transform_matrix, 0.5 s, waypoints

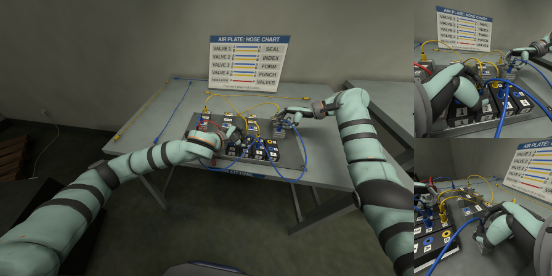R 626 -193 65, -41 56 -72, 80 60 2, 0, tips 18 30 89, 18 45 90, 5 38 53. L 535 -67 67, 10 -81 -58, -99 -9 -5, 0, tips 16 -31 88, 16 -44 90, 5 -38 53. Base. Head 9 33. Camera 188 13 426, 69 12 -72, 14 -99 -3
right matrix: -0.445 0.798 -0.407 0.626 0.567 0.603 0.561 -0.193 0.693 0.018 -0.721 0.065; gripper: 0.000; thumb: 0.018 0.030 0.089; index: 0.018 0.045 0.090; middle: 0.005 0.038 0.053
left matrix: 0.012 -0.995 0.102 0.535 -0.584 -0.090 -0.807 -0.067 0.812 -0.049 -0.582 0.067; gripper: 0.000; thumb: 0.016 -0.031 0.088; index: 0.016 -0.044 0.090; middle: 0.005 -0.038 0.053
base: 0.000 0.000 0.000
head: 0.149 0.581

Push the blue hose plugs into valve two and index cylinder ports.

right matrix: -0.435 0.798 -0.417 0.634 0.572 0.603 0.557 -0.201 0.696 0.004 -0.718 0.074; gripper: 0.008; thumb: 0.013 0.024 0.090; index: 0.015 0.053 0.092; middle: 0.005 0.036 0.062
left matrix: 0.024 -0.995 0.097 0.537 -0.588 -0.092 -0.804 -0.056 0.809 -0.038 -0.587 0.074; gripper: 0.008; thumb: 0.014 -0.025 0.090; index: 0.015 -0.054 0.092; middle: 0.005 -0.036 0.062
